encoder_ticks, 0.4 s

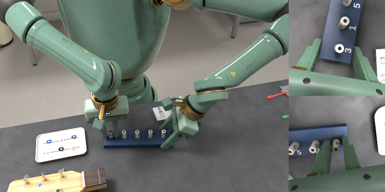R joints 105 -22 -113 65 -100 82 -150, 431 169 42, 0 0 -100, 51 -86 0, 21. L joints 44 92 -64 127 104 -46 -28, 368 313 20, 19 -46 -87, -92 -39 0, 54. Torso joints 243. Camera 864 448 663, -68 -27 -69, -37 93 0
3246,1799,761,2790,913,2979,338,21,2553,3089,1321,3496,3226,1530,1729,54,243

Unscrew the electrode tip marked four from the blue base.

3242,1801,767,2793,901,2986,590,21,2554,3087,1323,3494,3234,1525,1723,44,243
